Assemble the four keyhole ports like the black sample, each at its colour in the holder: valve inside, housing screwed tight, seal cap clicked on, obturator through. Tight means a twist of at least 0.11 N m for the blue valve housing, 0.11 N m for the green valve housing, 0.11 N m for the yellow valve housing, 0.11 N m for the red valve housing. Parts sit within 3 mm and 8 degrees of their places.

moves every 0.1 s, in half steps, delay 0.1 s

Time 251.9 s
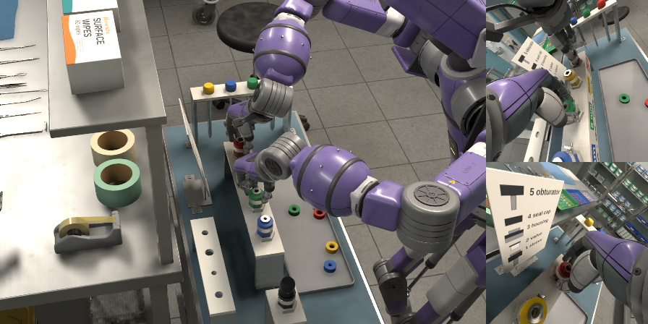C543 R501783570500600500452500588039t515519624i523574625m506574625r490540566e538711614 L509783528500600500559500419023t521473624i524436625m506434625r490457555e578728461

L500500500500504500500
L500500500500520500500t489476492i498511497e495502505
L500500500500538500500
L500500502500534500500t488476491
R500500500
hold
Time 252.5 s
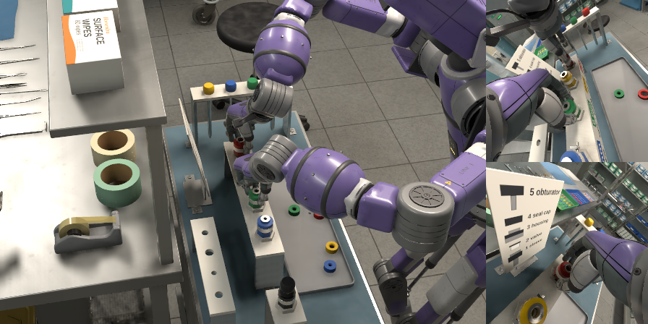C543 R501783570500600500452500588039t515519624i523574625m506574625r490540566e538711614 L509783528500600500543500409024t516474624i524434626m506435625r490457555e576730462

hold
L502500502500524500500
L502500502500542500500
L500500500500532500500
hold
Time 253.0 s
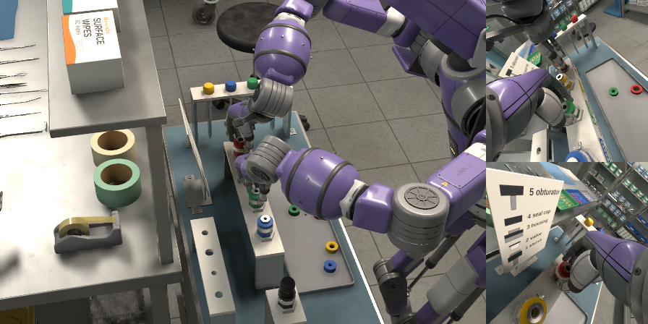C543 R501783570500600500452500588039t515519624i523574625m506574625r490540566e538711614 L509783528500600500526500403024t514474624i524436625m506435625r490457555e574733464

L500500502
Lt501476492
L500500502500506500500
L500500500498524500500t503476492
L500500502498538500500
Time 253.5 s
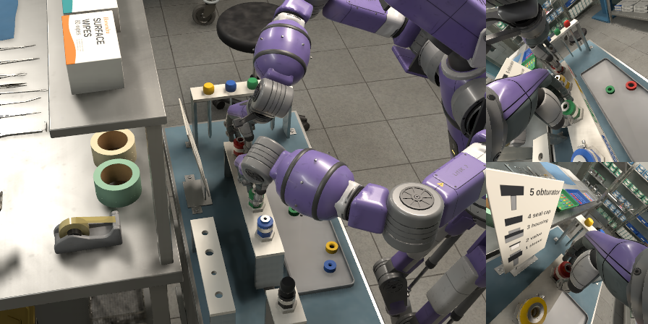C543 R501783570500600500452500588039t515519624i523574625m506574625r490540566e538710614 L509783528500600500517500402024t511474624i525435626m506435625r490457555e572733466

L500500502500530498500
L502500502
hold
Lt504476493i497513496m500508497
Rt500502500i500497500m500498500
Rt500505500i500495500m500495500 Lt507477493i497514495
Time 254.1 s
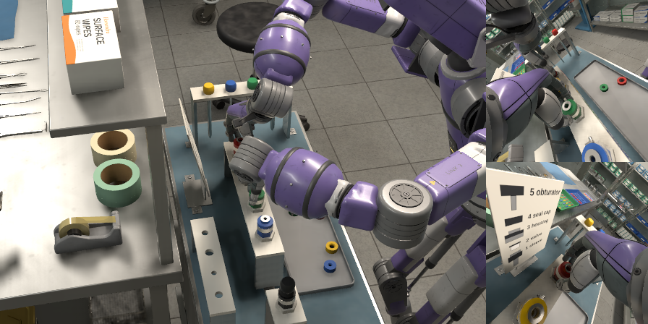C543 R501783570500600500452500588039t515520624i523573625m506574625r490540566e538710614 L508783528500600500505500400022t508473623i524435626m506437624r490457555e570735469

hold
Rt500504500i500495500m500495500
Rt500504500i500495500m500495500 Lt508476493
Ri500495500 L504500500500500500500
Ri500498499m500499499
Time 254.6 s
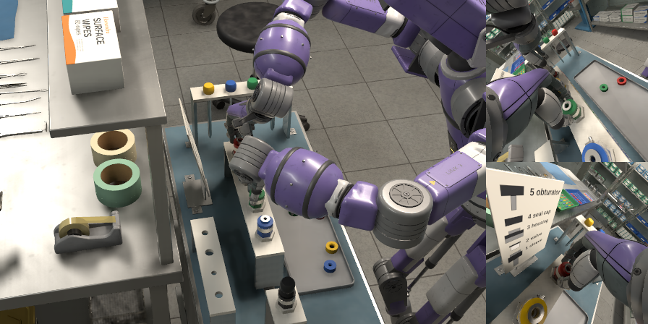C543 R500783570500600500452500588028t515524624i524567626m506568626r490540566e538710614 L508782528500600500504500400022t510473623i524434625m506437624r490457555e570735468

Rt501513497i499494498m500495498r500500498 L504502500
Rt502523493i499490497m500491496r500500497 Lt508476492
Rt502525492i498488497m500489496
Rt502525492i498487497m500487496r500500497 Lt509476492i498515495
Rt502524492i498487496r500500497
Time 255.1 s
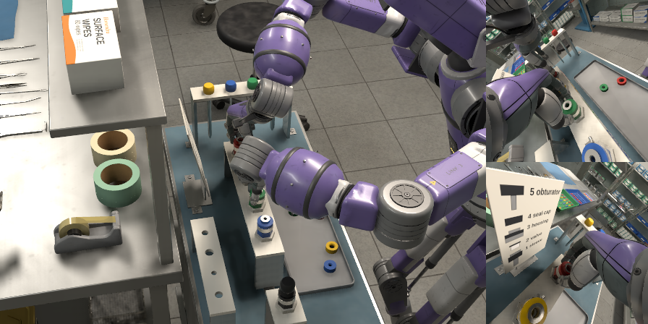C543 R501783570500600500452500588025t515527624i524566625m506567625r490540562e538711614 L508782528500600500504500400022t510473623i524434625m506437624r490457555e570735468

Rm499487495
Rr500500497
Lt509476492i497516495
hold
Rr500501498
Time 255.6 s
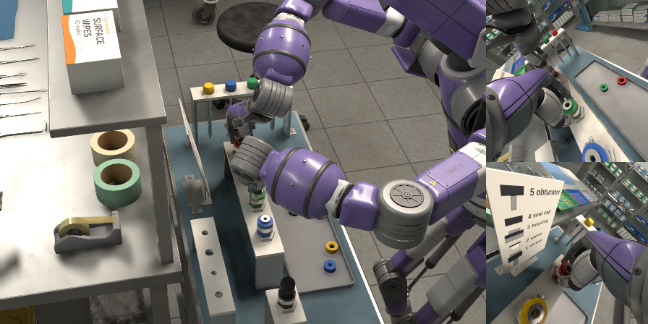C543 R501783570500600500452500588025t515526624i524566625m506567625r490541558e538711614 L508782528500600500504500400022t512473624i525434626m506437624r490457555e570735468

hold
R502498500 Lt509476492
Rr500501499
hold
hold
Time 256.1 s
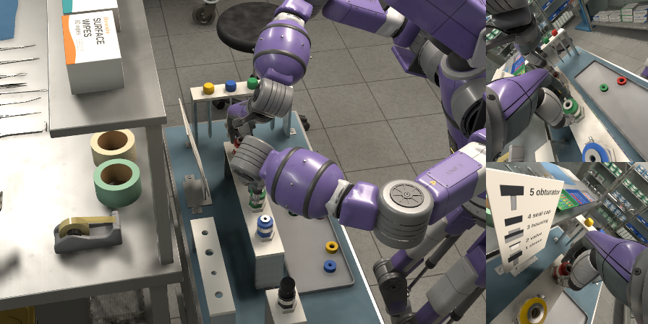C543 R501783570500600500452500588025t515526624i524566625m506567625r490542556e538710614 L508782528500600500504500400022t513473624i525434626m506437624r490457555e570735468

R502498500500484500500
R502498500500466500500
R502498500500460500500
R502500500500462500500 Lt509475492i496517494
R502500500500476500500
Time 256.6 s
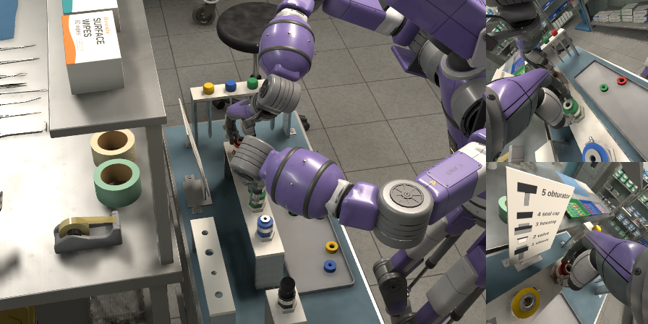C543 R501783570500600500431500573024t518527624i524566625m505566625r490542556e538709619 L508782528500600500504500400022t513473624i524434626m506437624r490457555e570735468

hold
R500498500t497524492m501489496r500501499
hold
R500498500500504500500
R500500500500524500500e499498478
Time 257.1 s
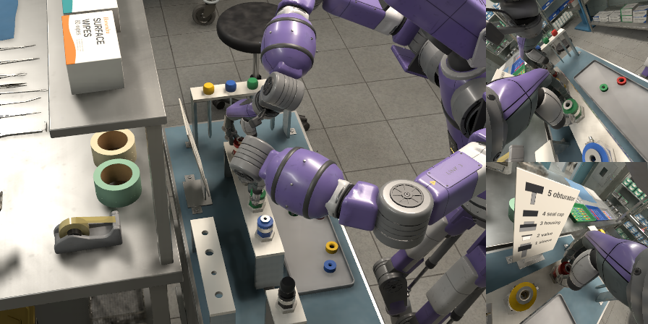C543 R501783570500600500430500571024t519527624i524566625m506566625r490543555e538709620 L508782528500600500504500400023t513473624i523433626m506437624r490457555e570735468

R500500500500544500500
R502498500500552500500 Lt510475491
R502498500500552500500
R502500500500548500500
R500500500500544500500
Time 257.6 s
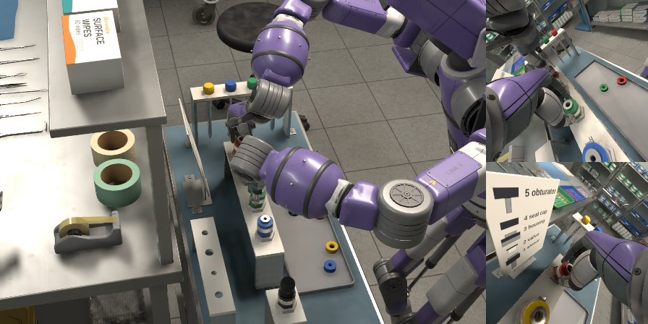C543 R501783570500600500466500594024t512527624i524565625m507568626r490543555e537712611 L508782528500600500504500400023t514473624i523433626m506437624r490457555e570735468

R502500500500542500500i498488497m499485495
R504500500500538500500t507523493i498489497m499485494e499508478
R504500500500524498500
Rt510523493m498484493
R504500500500502500500
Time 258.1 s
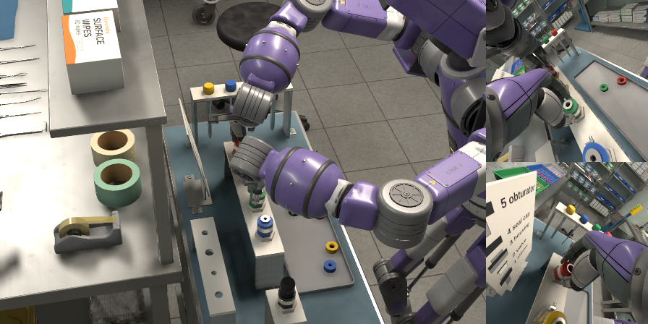C543 R500783570500600500492500600023t509528623i524564625m507569626r490543555e537714607 L508782528500600500504500400023t514473624i523433626m506437624r490457555e570734469

Rt512523493
hold
Rt509518495i498492498m500488496 Lt507481494i499513496m500505498
Rt502506499i499497500m500496499 Lt503493499i499505499m500502500
Rt498500500i500501500m500501500 Lt500501500i500499500m500499500
Rt498499500i500501500m500501500 Lt500501500m500498500
